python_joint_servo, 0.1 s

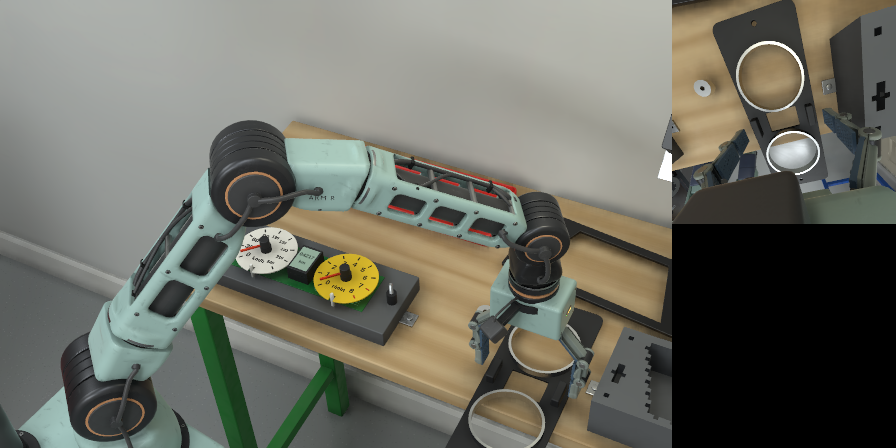R joints 35 34 -13 86 8 61 -57, 422 -384 7, -1 0 -100, 12 -99 0, 123. Torso joints 256. Base. Camera -358 -755 1163, 53 47 -70, 59 -80 -9
arm.servo_j([0.615, 0.598, -0.226, 1.502, 0.137, 1.060, -0.991])
arm.gripper.move(0.123)
torso.move(0.256)
base.move(0.000, 0.000, 0.000)

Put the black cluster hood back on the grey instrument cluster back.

arm.servo_j([0.615, 0.611, -0.223, 1.515, 0.140, 1.033, -0.991])
